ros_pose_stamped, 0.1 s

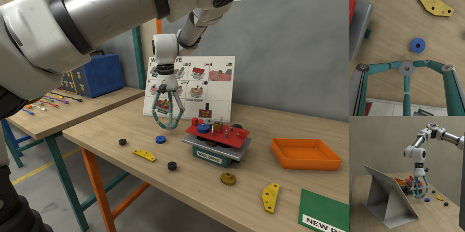R 515 -207 865, 0 0 -100, 7 100 0, 33, tips 0 -23 199, 20 12 199, -19 11 199. Base. Camera -4 -593 1205, 74 52 -42, 55 -83 -5
pose: {position: {x: 0.5151, y: -0.2070, z: 0.8654}, orientation: {x: -0.034, y: -0.999, z: 0.002, w: 0.002}}
gripper: {position: 0.0329}
thumb: {thumb_x: 0.0000, thumb_y: -0.0229, thumb_z: 0.1987}
index: {index_x: 0.0203, index_y: 0.0115, index_z: 0.1993}
middle: {middle_x: -0.0193, middle_y: 0.0112, middle_z: 0.1992}
base: {forward: 0.0000, left: 0.0000, turn_left: 0.000}

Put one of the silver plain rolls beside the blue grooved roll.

pose: {position: {x: 0.5151, y: -0.2066, z: 0.8579}, orientation: {x: -0.033, y: -0.999, z: 0.001, w: 0.001}}
gripper: {position: 0.0181}
thumb: {thumb_x: 0.0000, thumb_y: -0.0135, thumb_z: 0.1967}
index: {index_x: 0.0063, index_y: 0.0032, index_z: 0.1948}
middle: {middle_x: -0.0052, middle_y: 0.0036, middle_z: 0.1948}
